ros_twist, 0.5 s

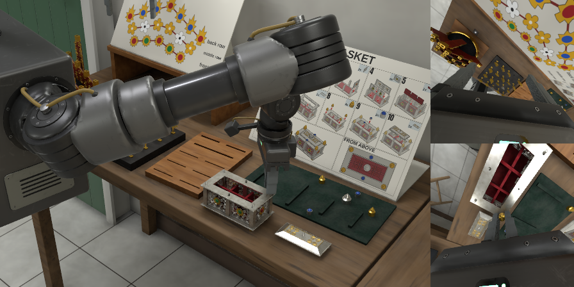R 486 -288 83, 0 0 -100, 55 83 0, 13. L 536 318 287, 0 0 -100, 64 -77 0, 110. Base. Camera -223 -975 788, 54 66 -52, 78 -63 1

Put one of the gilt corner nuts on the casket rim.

right_twist: {linear: {x: 0.001, y: 0.000, z: -0.010}, angular: {x: 0.00, y: 0.00, z: 0.01}}
right_gripper: {position: 0.000}
left_twist: {linear: {x: 0.000, y: 0.000, z: 0.000}, angular: {x: 0.00, y: 0.00, z: 0.00}}
left_gripper: {position: 0.110}
cmd_vel: {linear: {x: 0.000, y: 0.000}, angular: {z: 0.000}}
